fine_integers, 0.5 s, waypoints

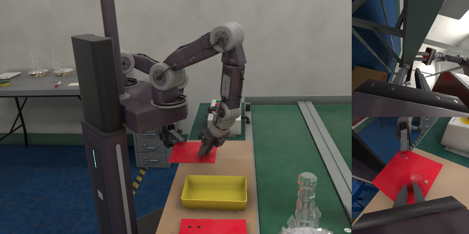R 149 -273 17, 0 57 -82, 100 0 0, 20. L 153 -110 -1, -17 -99 0, 1 0 100, 29. Camera -670 -1304 661, 53 78 -35, 81 -58 -6
14879,-27327,1730,-18734,-18738,-5830,1991,15281,-11038,-143,15695,-1285,-1397,2932

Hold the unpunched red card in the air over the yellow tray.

15114,-26718,3340,-18695,-18682,-5929,1991,15243,-11026,-87,15691,-1283,-1401,0
